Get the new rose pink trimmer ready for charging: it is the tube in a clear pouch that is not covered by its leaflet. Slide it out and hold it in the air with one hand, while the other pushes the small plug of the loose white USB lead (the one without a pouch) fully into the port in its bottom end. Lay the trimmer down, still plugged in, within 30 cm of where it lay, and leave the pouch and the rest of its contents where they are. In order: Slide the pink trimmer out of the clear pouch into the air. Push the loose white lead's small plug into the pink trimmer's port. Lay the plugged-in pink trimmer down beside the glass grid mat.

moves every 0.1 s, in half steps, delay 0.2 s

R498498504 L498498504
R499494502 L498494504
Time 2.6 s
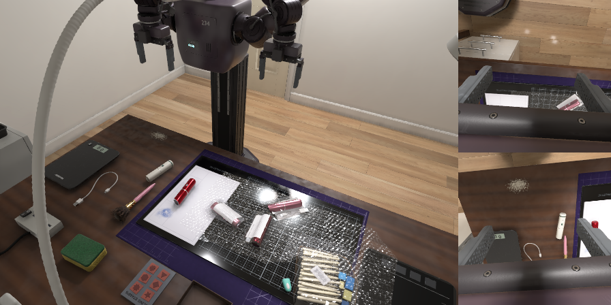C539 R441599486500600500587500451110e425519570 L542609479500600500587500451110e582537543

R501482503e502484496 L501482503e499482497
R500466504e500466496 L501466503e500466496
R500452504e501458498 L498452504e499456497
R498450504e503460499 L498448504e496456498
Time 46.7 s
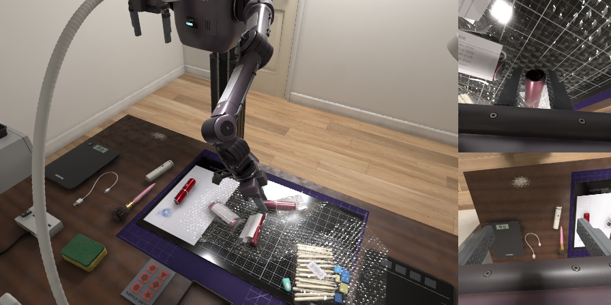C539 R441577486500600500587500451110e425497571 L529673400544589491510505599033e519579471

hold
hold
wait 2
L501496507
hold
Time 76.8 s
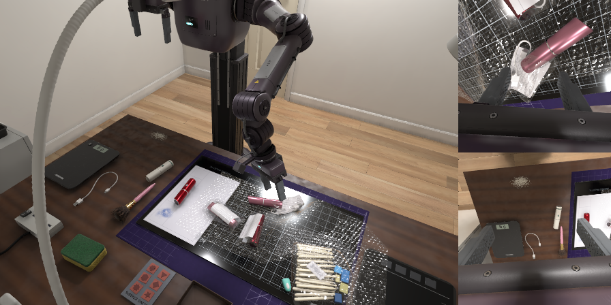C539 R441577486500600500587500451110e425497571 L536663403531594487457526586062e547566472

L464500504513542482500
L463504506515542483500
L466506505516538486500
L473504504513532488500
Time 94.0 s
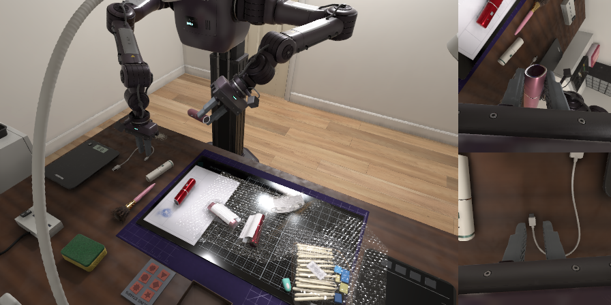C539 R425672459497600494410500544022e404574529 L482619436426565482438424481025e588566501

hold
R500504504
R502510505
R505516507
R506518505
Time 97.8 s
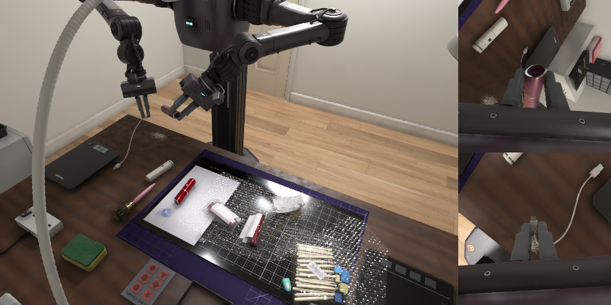C539 R428640477513597478407504465009e374552550 L457622446426565482438424481025e577567488

R522462500491472500500 L481500511
R526472484494484499500 L490500506
R525482472497494501500
R520488474 L501498503
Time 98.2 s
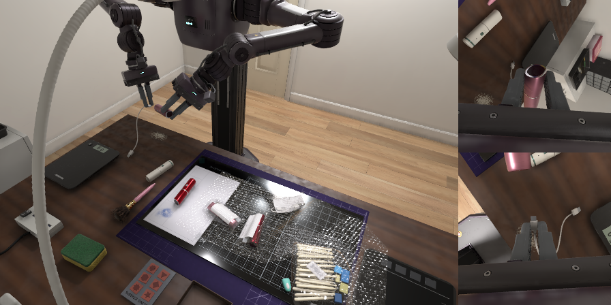C539 R432632478518595474418500443009e374548551 L451623448426565482438424481025e574568485

R513492482
R505494494498500499500
hold
hold
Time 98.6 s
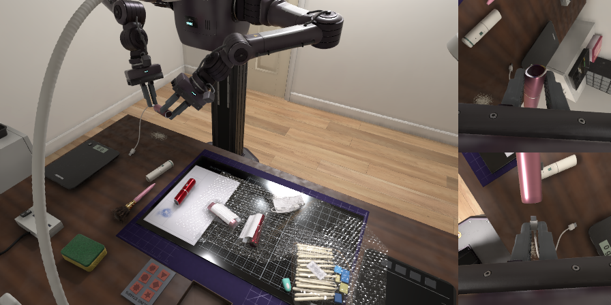C539 R436630472518595474418500442009e378547548 L452623448426565482438424481025e574568485

hold
R501500503
hold
R501500503
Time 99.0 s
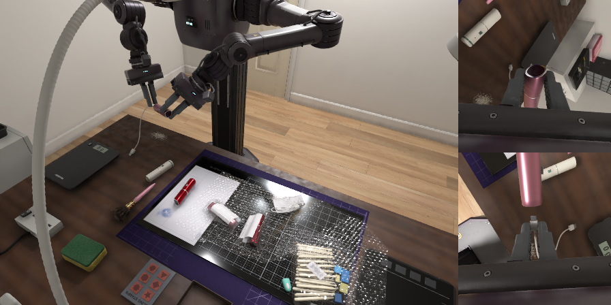C539 R436629473519595473418500442009e377547548 L451623448426565482438424481025e574567485

R499500502 L501498503
R499500502
hold
hold
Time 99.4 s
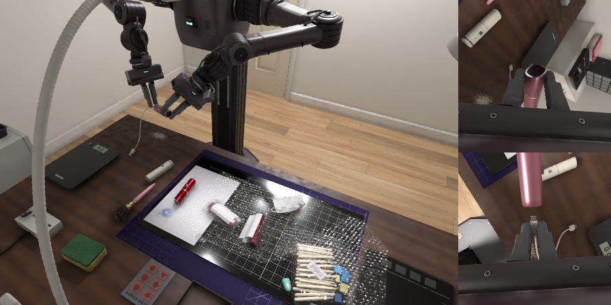C539 R436630472518595473418500442009e378547548 L452623448426565482438424481025e574567485

R502498501
R503496499
R504496496502502501500
R505494494
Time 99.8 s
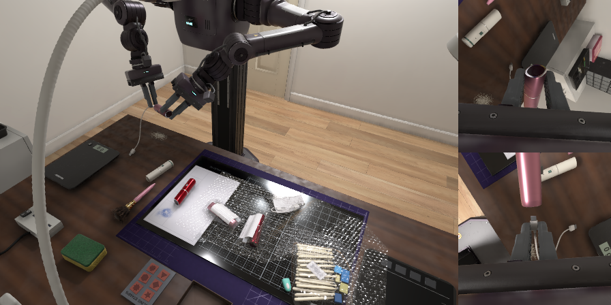C539 R436630472518595473418500442009e378547547 L452623448426565482438424481025e574568485

R506494496502502501500
R504496497
hold
hold
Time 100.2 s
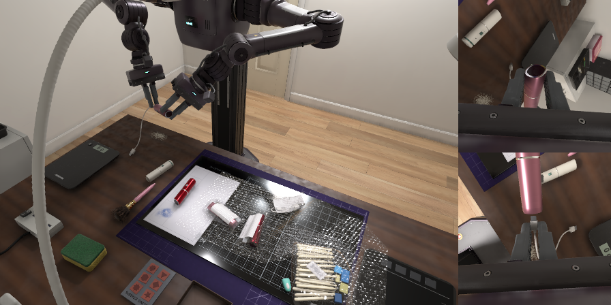C539 R438629470517595475418500443009e380547545 L452623448426565482438424481025e574568485

hold
hold
hold
R498498504
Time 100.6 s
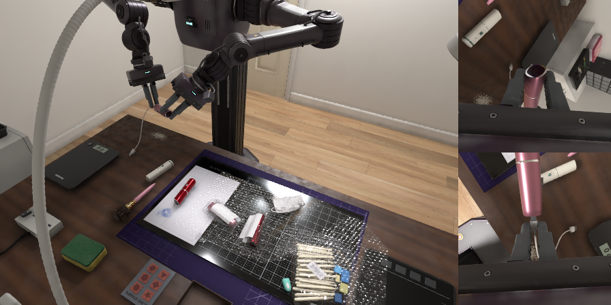C539 R438629470517595475418500443009e380547545 L452623448426565482438424481025e574568485

hold
hold
hold
R502498501
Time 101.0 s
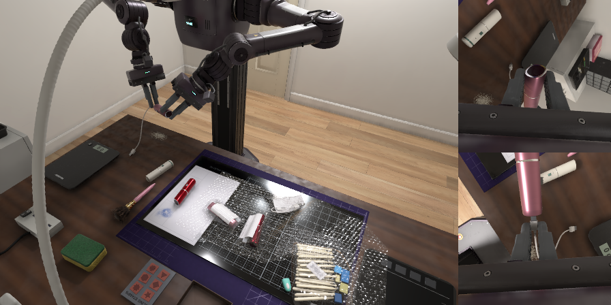C539 R438629470517595475418500443009e380547545 L452623448426565482438424481025e574568485

R503496499
R503496499
R501496498498502499500
R501498498
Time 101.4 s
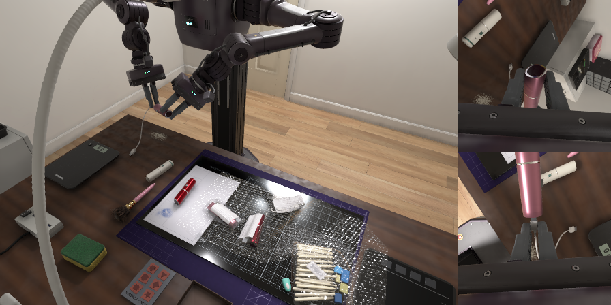C539 R438629470517595475418500443009e381547545 L452623448426565482438424481025e574567485

R503498499
hold
R504496502
hold
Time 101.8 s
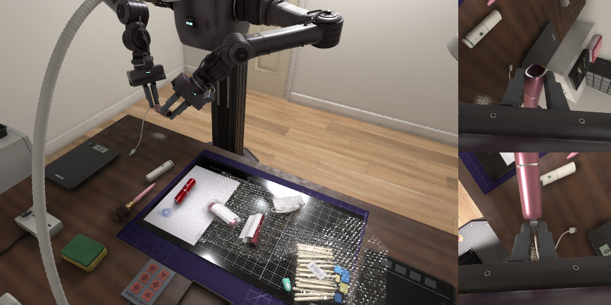C539 R438629469517595474417500444009e381547545 L452623448426565481438424481025e574567486

R504496502
hold
R504496502
R504496500
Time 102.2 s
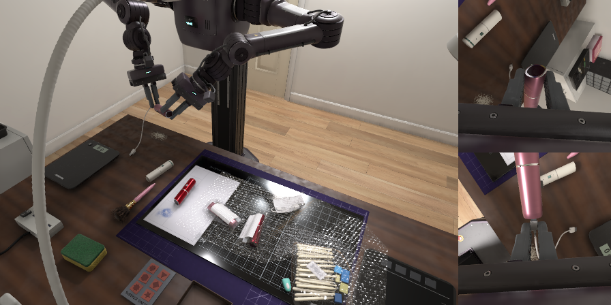C539 R439628469517595474417500444009e381547545 L452623448426565482438424481025e574567486

R505496498
R504496496
R505494494
R507494495
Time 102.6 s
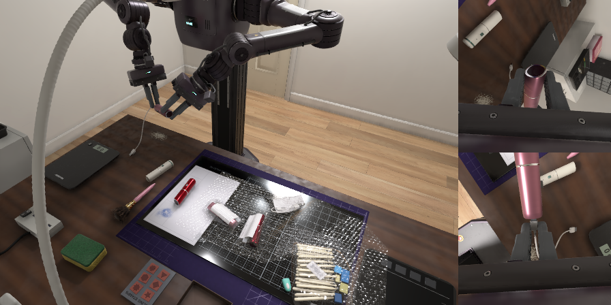C539 R439628469517595475417500445009e382547544 L452623448426565481438424481025e574567486

R508494493
hold
hold
hold
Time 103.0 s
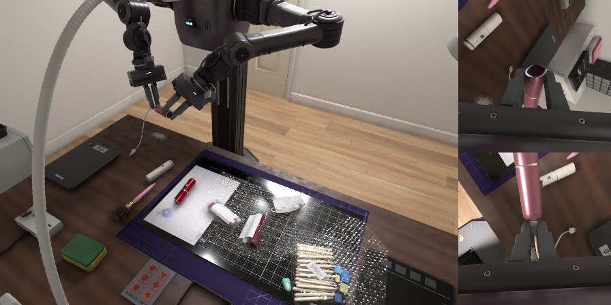C539 R439628468516595475417500445009e383547543 L453623447426565480438424481025e574567486

R504494502
R502496505
R500498504
R499498506
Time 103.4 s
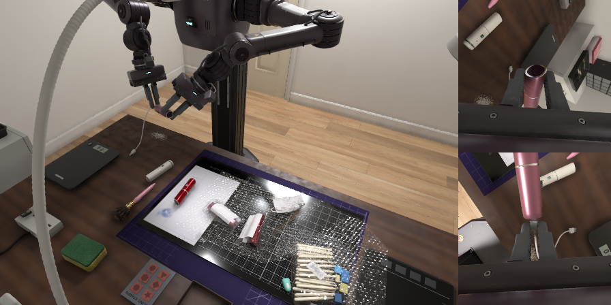C539 R439628469517595475417500445009e382547544 L452623447426565481438424481025e574567486

hold
R502498505
hold
R503498504
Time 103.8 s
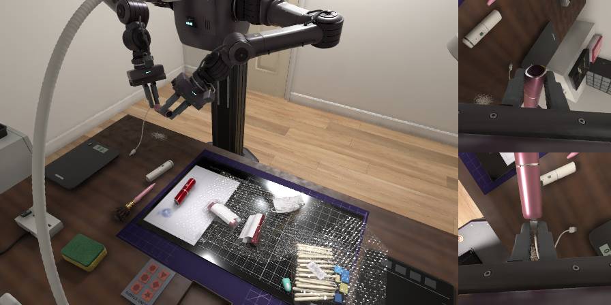C539 R438629469517595474417500444009e381547545 L452623448426565482438424481025e574567486

hold
R504498502
R505498503
hold
R505496503
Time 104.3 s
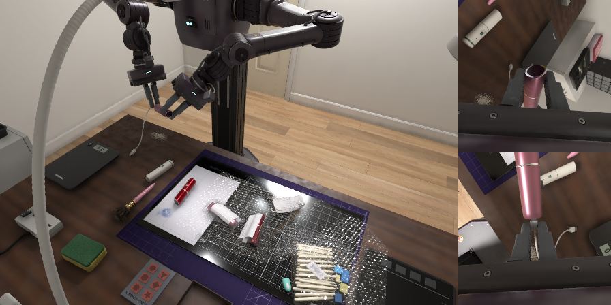C539 R439629470517595474417500445009e381547545 L452623448426565482438424481025e574567486

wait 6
R503498504
hold
hold
L496498503
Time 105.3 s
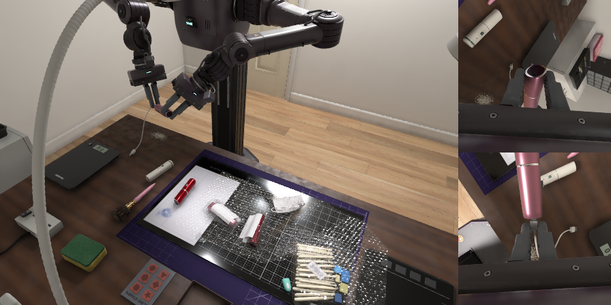C539 R439629470517595474417500445009e381547545 L452623448426565482438424481025e574567486

R503498504
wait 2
R501496503
R500496500
R502496496498496499500
R503496495
R505494494496498498500
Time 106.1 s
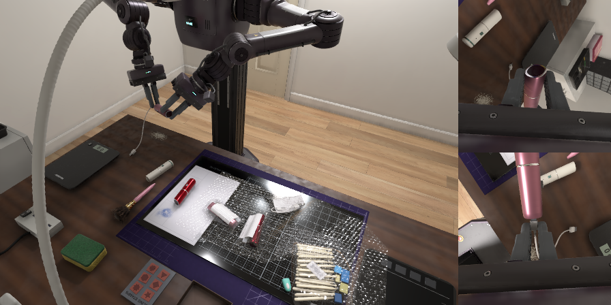C539 R438629469517595474417500444009e381547545 L452623448426565482438424481025e574567486

R507494490497498496500
R510492489497496496500
R510492489495496497500
R513492488
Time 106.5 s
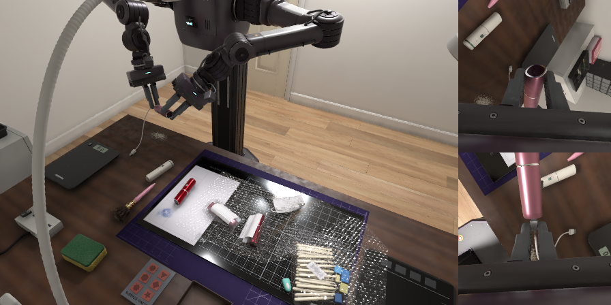C539 R439628468518595475418500443009e382547544 L452623447426565480438424481025e574567486

R513490487
R514488485493496496500
R515488483
R517488484492496494500
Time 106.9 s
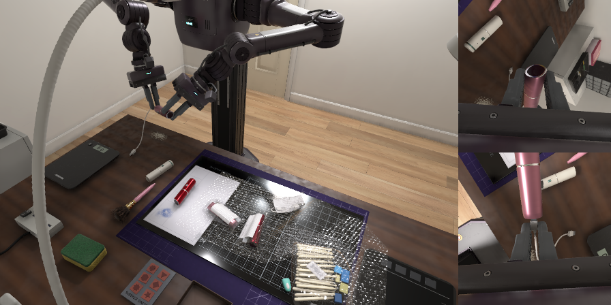C539 R439628467518595474419499442009e383547543 L453622446427565479438424481025e575567486

R517488484
R518486482492496494500
R518486482
hold
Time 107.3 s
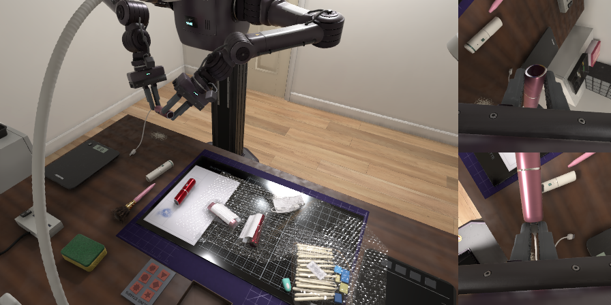C539 R440628465519595474420500440010e383547543 L453622446427565479438424481025e575567486

hold
hold
R512490495495500497500
R507490499496502498500
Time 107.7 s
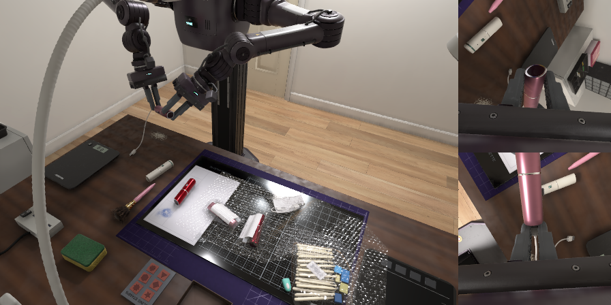C539 R440628465519595474420500440009e384547542 L453622446427565479438424480025e575567486

R505492503496502498500
R502494505496502498500
R501496507499502497500
R497496510501502498500
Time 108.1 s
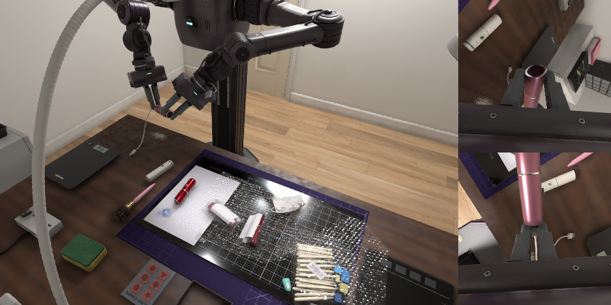C539 R440628466518595474418499442009e383547543 L453622447426565480438424481025e574567486

R496498512500502500500
R494500513
hold
R496498507
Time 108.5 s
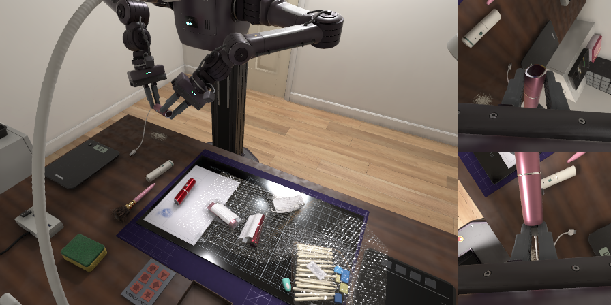C539 R439628468518595474417500444009e382547544 L452623448426564482438424481025e574568485

hold
hold
R494502513
R487506522500502500500 L501498503
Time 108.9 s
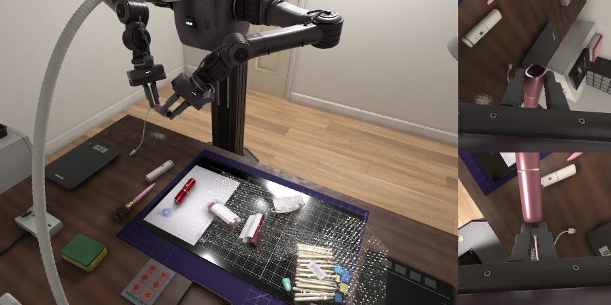C539 R439628469518595474417500443009e381547544 L452623448426565482438424481025e574568485

R478514531503506499500 L507500499499494502500
R472522538504510500500 L517504493499486506500
R474536529507522499500 L530510488499478511500
R478546513512534499500 L539514484498472513500
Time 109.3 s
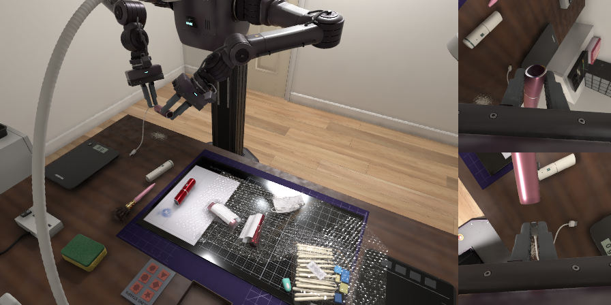C539 R435631473517595475416501446009e378548547 L453623448426564479440423479025e575568486

R483550503514540498500 L543514481497470514500
R487550498513540500500e519522476 L542512479498472517500
R487550496511540501500 L541512480498472517500
R489550495511542501500 L542512483498472517500
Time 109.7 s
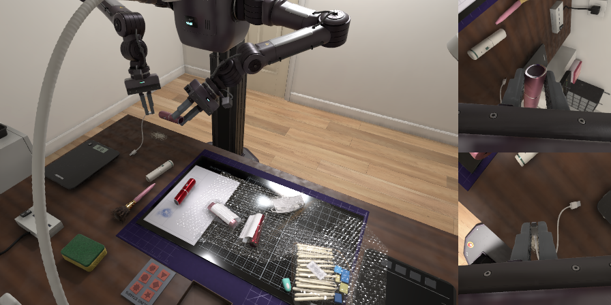C539 R430642475511597480404506474009e378554545 L463627443426555461456416468025e584569495

R490548493511542501500 L542512483497472519500
R494548490510540503500 L542512483496474521500
R496548487508540502500 L542514483496474521500
R499550484507542504500 L542512483497474519500
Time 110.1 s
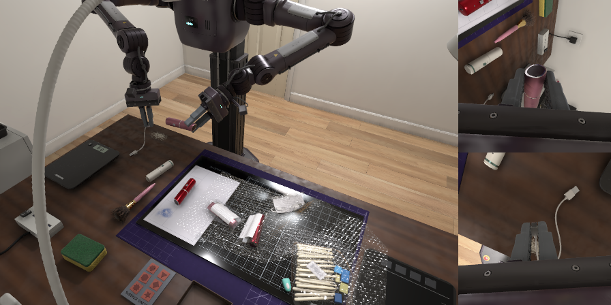C539 R428652473506599485400506502009e382559541 L471630439429545446473412462025e588570500

R500550482507542504500 L534508486496480516500
R500552482507540504500 L525506490498486513500
R500556487505528503500 L511502496499492506500
R502556492503516504500 L501498503499498502500
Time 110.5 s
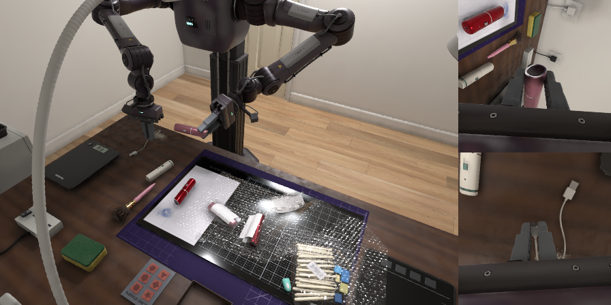C539 R428664469499600491406503534009e391567535 L480633435433535434491408461025e589570502

R501546498499508502500
R499532502
R499518502
R499508502
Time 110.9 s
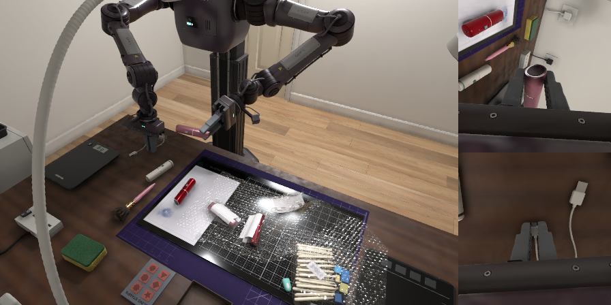C539 R429676467497600493411500545009e399576531 L481633435434533432494408461025e589570502

hold
hold
R500498504
hold
hold
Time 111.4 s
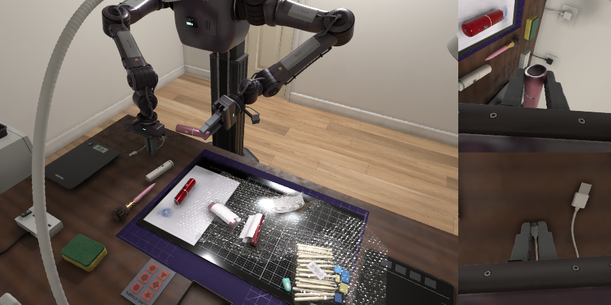C539 R429677467497600493410500544009e399577531 L481633435434533432494408461025e589570502

hold
hold
L498498504
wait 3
R499500502500500500510
R499500502500500500507
hold
